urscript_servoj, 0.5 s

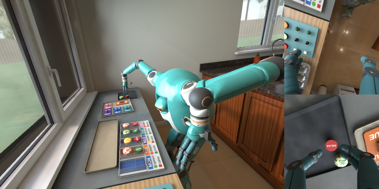R joints 76 117 -111 59 147 -63 -121, 218 -782 66, 2 3 -100, 48 88 4, 47, tips 0 -33 145, 12 31 147, -12 31 146. L joints 90 143 -73 130 -66 79 -168, 252 483 192, -1 2 -100, -100 -5 1, 126, tips 0 83 141, 12 -82 142, -12 -82 142. Torso joints 409. Base. Camera 558 800 604, -30 -89 -34, -93 35 -9
servoj([1.3327, 2.0397, -1.9365, 1.0270, 2.5571, -1.0975, -2.1168]) # right
rq_move(161) # right
set_thumb([0.000, -0.033, 0.145]) # right
set_index([0.012, 0.031, 0.147]) # right
set_middle([-0.012, 0.031, 0.146]) # right
servoj([1.5744, 2.4983, -1.2720, 2.2738, -1.1524, 1.3703, -2.9277]) # left
rq_move(0) # left
set_thumb([0.000, 0.083, 0.141]) # left
set_index([0.012, -0.082, 0.142]) # left
set_middle([-0.012, -0.082, 0.142]) # left
set_torso([0.409])
set_base([0.000, 0.000, 0.0000])

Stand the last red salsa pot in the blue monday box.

servoj([1.2948, 1.9659, -2.0186, 0.9979, 2.6787, -1.0223, -2.1775]) # right
rq_move(160) # right
set_middle([-0.012, 0.032, 0.147]) # right
set_index([0.012, -0.083, 0.141]) # left
set_middle([-0.012, -0.083, 0.142]) # left
